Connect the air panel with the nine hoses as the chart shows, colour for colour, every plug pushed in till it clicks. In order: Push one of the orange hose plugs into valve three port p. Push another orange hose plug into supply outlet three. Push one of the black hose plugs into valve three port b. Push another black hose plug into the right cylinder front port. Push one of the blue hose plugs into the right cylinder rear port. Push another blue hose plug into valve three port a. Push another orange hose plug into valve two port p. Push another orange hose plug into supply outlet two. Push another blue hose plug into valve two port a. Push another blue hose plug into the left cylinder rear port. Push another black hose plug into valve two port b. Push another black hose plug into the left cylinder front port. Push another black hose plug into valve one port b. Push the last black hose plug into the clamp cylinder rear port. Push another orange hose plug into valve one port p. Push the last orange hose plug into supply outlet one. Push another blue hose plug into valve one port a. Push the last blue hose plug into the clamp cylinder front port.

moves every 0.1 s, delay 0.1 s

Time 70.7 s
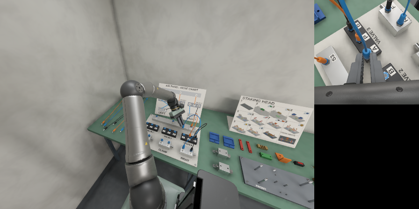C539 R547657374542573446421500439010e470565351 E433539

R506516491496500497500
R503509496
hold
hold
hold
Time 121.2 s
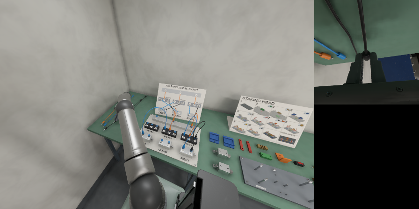C539 R411669408464573442586501448012e454595360 E433539

R537468506507475496500
R538472506507473497500
R538475506507472498500
R537477507508471498500
R536479507509471499500
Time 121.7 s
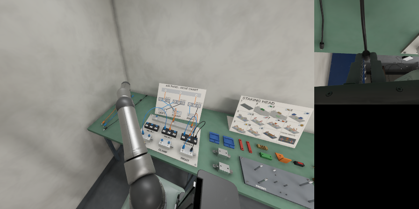C539 R432653412498583444600500497012e455589358 E433539

R535481507509471501500
R535482508508470502500
R534483509508470502500
R534483509508471503500
R533484508508471505500
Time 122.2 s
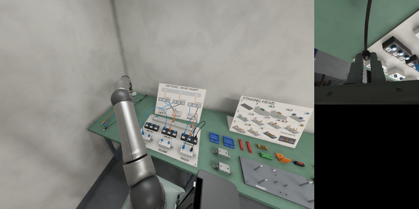C539 R451643416521591464586501552012e457571350 E433539

R532485508507470506500
R531486508507470506500e513469481
R531486509506470507500e516471482
R531487508505471508500e523474485
R532488508504471509500
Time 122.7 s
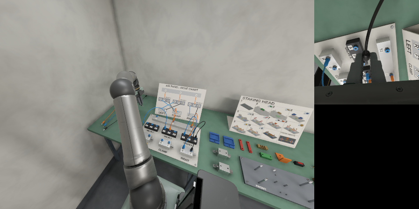C539 R469636421522597489544500590012e466554341 E433539

R531489507503471509500
R532490506502471509500
R533491505501471510500
R534491505500471511500
R534493504499472511500
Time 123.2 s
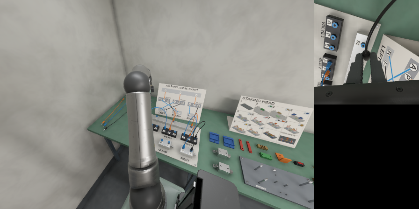C539 R487630424505600500489500599012e484547337 E433539

R536494503498472511500
R538496502496472511500
R540498501495473511500
R542500500494475510500
R544501497492477510500
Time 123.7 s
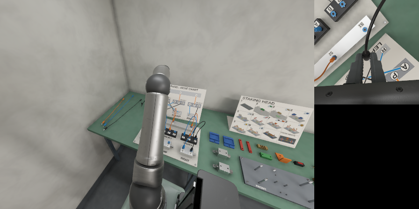C539 R509628425486599490441500581012e503554343 E433539

R547505495491482510500
R549510492490489510500
R548514485490495510500
R544518478490498509500
R535521469490500509500
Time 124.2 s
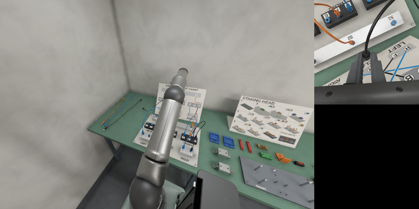C539 R535634418471591469426500568012e521573351 E433539

R525525461490500509500
R512525454491500508500
R500524450492500507500
R491524450492500506500
R488526454492500506500
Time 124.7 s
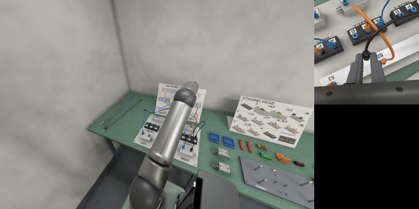C539 R540648392458579455427500568012e529567343 E433539

R486527461494499506500e510493488
R486527469495500505500e511499492
R490523480
R494517491498500501500
R498508496
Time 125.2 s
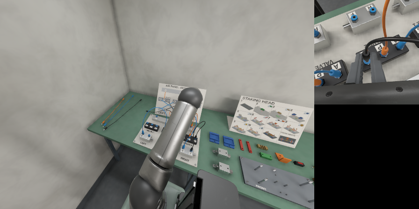C539 R534661378453571448426500568012e533567340 E433539

hold
R500500500
hold
hold
hold
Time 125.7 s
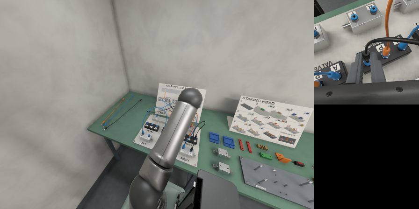C539 R534662377453571448426500568012e533567340 E433539

R501500502499500503500
R503500503498500507500e513513500
R503502502
R501505500e509507498
R499506500
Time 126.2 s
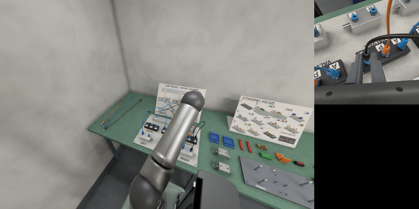C539 R535663378448567447426497568012e538571340 E433539

R500507500
R499508501
R500509500
R501506500
R500505500
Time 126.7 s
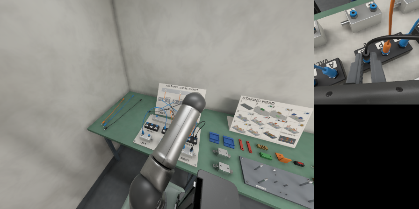C539 R535666378448567447426497568012e539574341 E433539

hold
hold
hold
hold
hold
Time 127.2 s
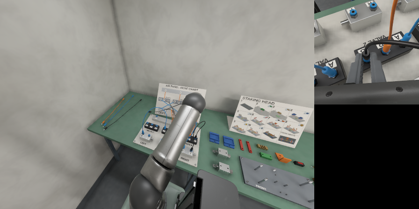C539 R535666378448567447426497568011e539574341 E433539

R500507500
R501512500e507507499
R501514500e510508498
R501516500e508507498
hold
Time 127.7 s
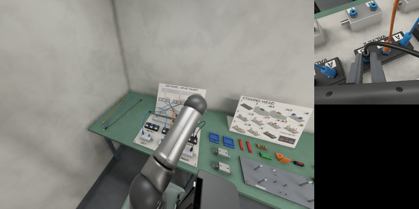C539 R535667379447565445426497568012e542577342 E433539

hold
R501513500
hold
hold
R501514500
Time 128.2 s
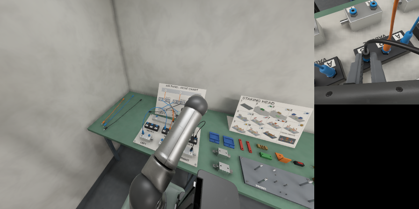C539 R535668379447565445426497568011e542577341 E433539

R501516500
hold
hold
hold
R501507500
R501502500
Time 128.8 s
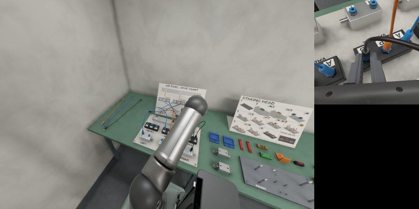C539 R535669379447565445426497568011e542577341 E433539

R501500500
R501499500
hold
hold
hold
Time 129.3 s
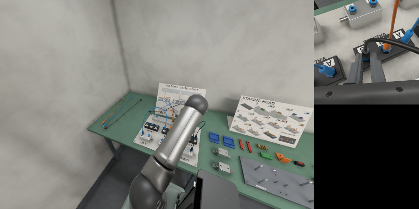C539 R535668378448567447427497568011e542575340 E433539

R501500500500500500510
R501500500500500500508
hold
hold
hold
hold
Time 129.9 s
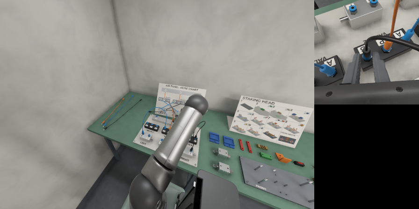C539 R535668378448567447427497568019e542575340 E433539

R495486495
R492474491
R494481493
hold
R500500500
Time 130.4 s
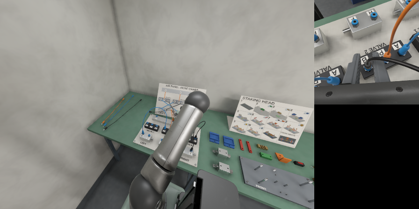C539 R533661375448567447427497568019e540569337 E433539

R500500500500500500487
hold
hold
hold
hold
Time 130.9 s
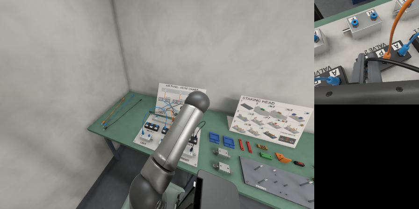C539 R533661376448567447427497568004e540569337 E433539

hold
R500503500
R500506500
R500509500
R501512500
R501514500
R501516500
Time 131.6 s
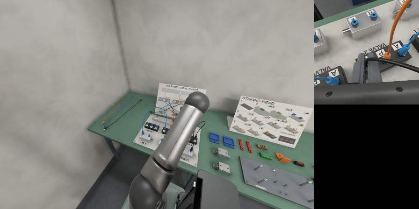C539 R533662376448566446427497568004e541570338 E433539

R501516500501500499500
hold
hold
hold
hold
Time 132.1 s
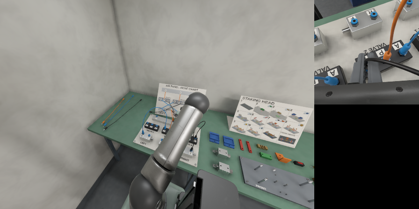C539 R533663376447566446426496568004e541571338 E433539

hold
R501506500
R501501500
R501498500
R501496501
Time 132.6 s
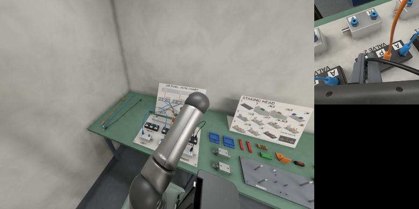C539 R532662375448566447426497568004e540570337 E433539

hold
hold
R502499501500500500520
R502500501
hold
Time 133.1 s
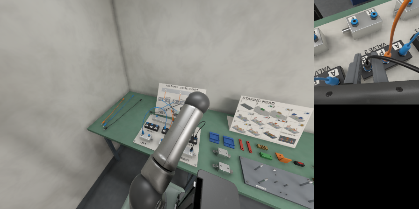C539 R533662376448567447427497568024e540570337 E433539

hold
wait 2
R504494507501500497500
R510487516501500494500
R517477527503500493500
R521470537506500493500
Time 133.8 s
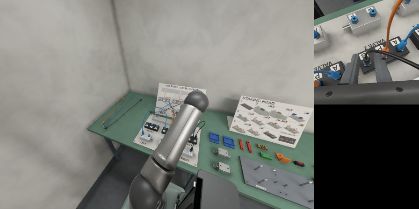C539 R536658381452570448426500568024e538569339 E433539

R519463545508501493500
R515462548507505494500
R507468542504516496500
R499476535501526499500
R494481530500531500500
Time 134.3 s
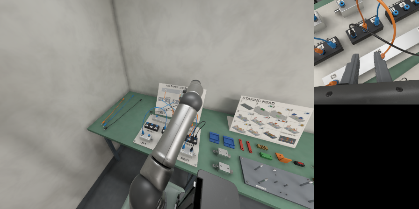C539 R544639404453580464439500579024e536575344 E433539

R491484529500533500503
R490485527500533500500
R489488525500532501500
R489489524500532500500
R489490522500532500500
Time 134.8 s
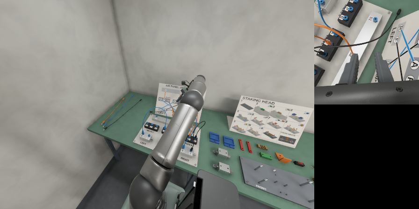C539 R538631420440580498497501600027e535567339 E433539

R489492521500533499500
R490494519500533498500
R489494517499532497500
R489496515497531495503
R489497514496531494500
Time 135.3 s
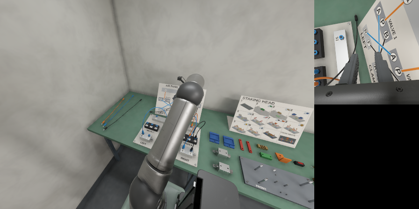C539 R532627430453583531556501583027e524552332 E433539

R488498512495531495500
R488500509494531495500
R488501507493532495500
R487501505493532496500
R487503504492531498500
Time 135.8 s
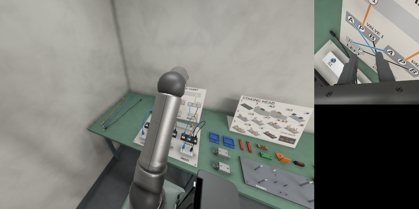C539 R526626436484590541594500535030e505544331 E433539

R487505502491531499500
R486505501490531499503
R485505499490531501500
R485506499490531502500
R485507498490531503500
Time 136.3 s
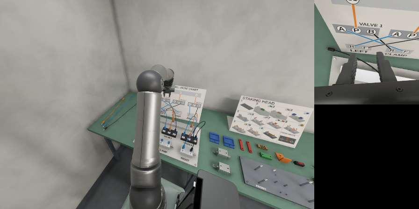C539 R518629436506596526597501476033e488548339 E433539

R483508497491531504500
R483508496491531505500
R482509497492531507500
R482510497493531508500
R481510496493530509500
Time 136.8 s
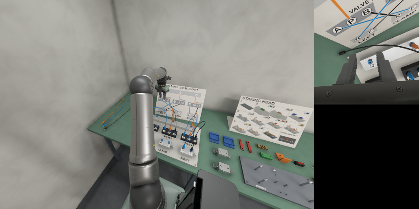C539 R508633435505600505566501425033e481557347 E433539

R481511497494530510500
R481512498496531510500
R481512498497531510500
R480513498498530511500
R481515500499530512500
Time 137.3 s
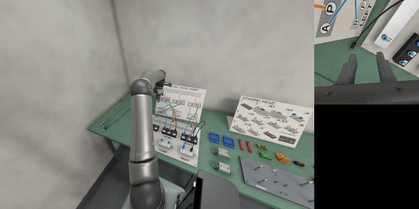C539 R497640433487599499513500401033e481561349 E433539

R482516502501530512500
R484519504502530511500
R486521505503530511500
R489524507505530510500
R492526509506529509500
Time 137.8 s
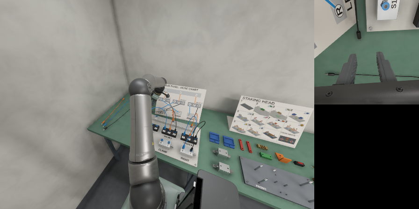C539 R488650435468594516455500410033e480559348 E433539

R494527509506527508500
R497526508506523506500
R498521506504516504500
R499516504502509502500
R499509502
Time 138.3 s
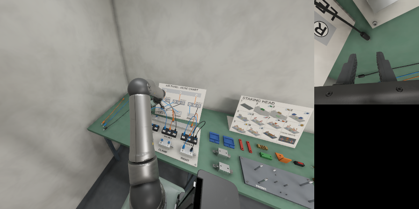C539 R486664439469587537423499437033e479560349 E433539

R500502500501500500500
hold
hold
R500500500500500500491
hold
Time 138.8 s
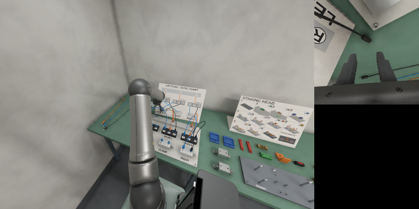C539 R486665440469587539422500438028e480560349 E433539

hold
R500501501501497501500
R500503501502493502500
R500507501503488503500
R499510502503484503500
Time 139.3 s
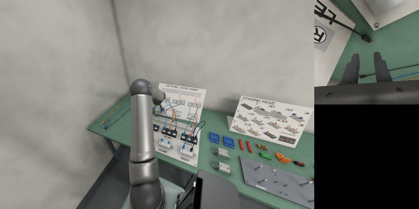C539 R486666440464585538427500432024e484562350 E433539

R498515503502487503500
R496519504502493502500
R496519504501497501500
R495517504
R496515503
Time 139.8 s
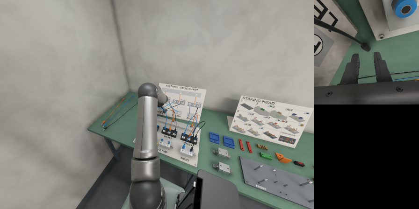C539 R484675442455583534439500421024e488570356 E433539

R497512502
R498508502
R499505501
R499503500
R500501500
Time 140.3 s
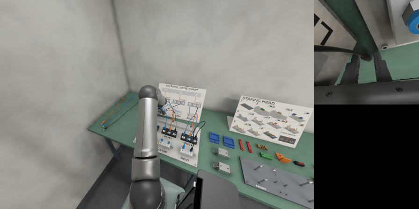C539 R483680443455583534439500421024e488573358 E433539

hold
R500500500500500500476
hold
hold
hold
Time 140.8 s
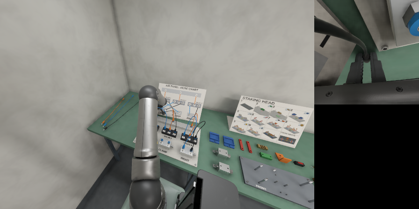C539 R483681443455583534439500421011e488573358 E433539

hold
hold
R501489500
R502477499499500499500
R505462497496500495500
R508453495492500490500
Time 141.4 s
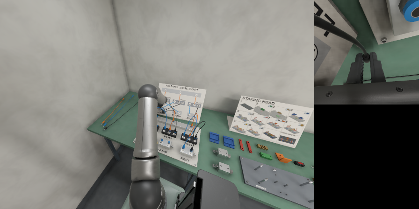C539 R484674442457584533439500421011e485567354 E433539

R511448492489500485500
R513448489486500481500
R514449487484500479500
R515450485483500478500
R515452482483500478500
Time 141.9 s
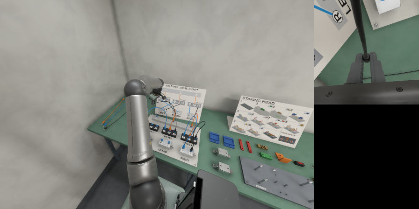C539 R490645437486598511439500421011e471561348 E433539

R514453479483500478500
R513453475483500477500
R512454471482500478500
R510456465483500479500
R508460459484500479500
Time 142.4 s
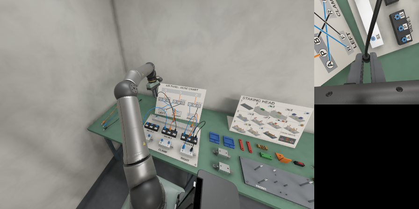C539 R498619423527594479439500421011e462561345 E433539

R504464451485500481500
R501471446486499484500
R497481443491495489500
R493493443497490495500
R491506446499483499500
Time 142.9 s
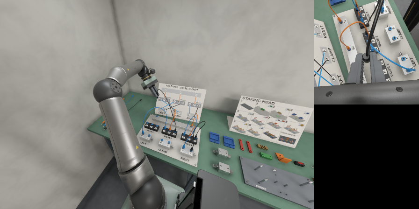C539 R498603395553577464443501418011e450547323 E433539

R490517453499476500500
R488526462499473500500
R487532469499472500500
R486536477499471500500
R486538482500471501500
